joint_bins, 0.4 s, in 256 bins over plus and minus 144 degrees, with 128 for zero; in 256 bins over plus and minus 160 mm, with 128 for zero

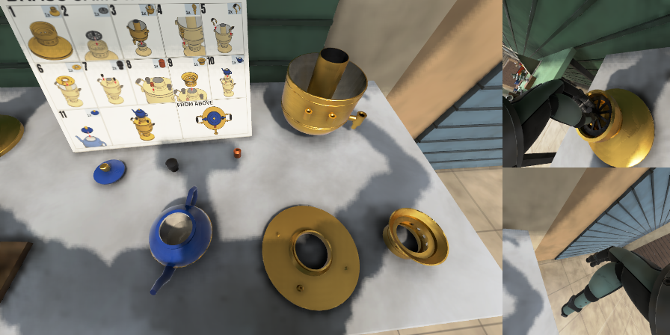R joints 163 100 -104 102 -160 147 -159, 520 -440 319, 0 0 -100, 50 -86 0, 81, tips 13 -10 103, 18 89 104, 3 90 105. L joints 76 81 -38 68 82 -103 100, 659 576 85, 0 0 -100, -43 -90 0, 6, tips 12 -29 105, 20 -48 106, 5 -47 105. Torso joints 59. Base. Camera 292 -9 398, 53 -9 -84, -9 -99 4

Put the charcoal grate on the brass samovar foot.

128 128 128 128 128 128 128 255 128 128 128 128 128 128 128 128 128 128 128 128 128 128 128 128 22 125 138 131 130 120 130 128 125 129 128 128 128 128
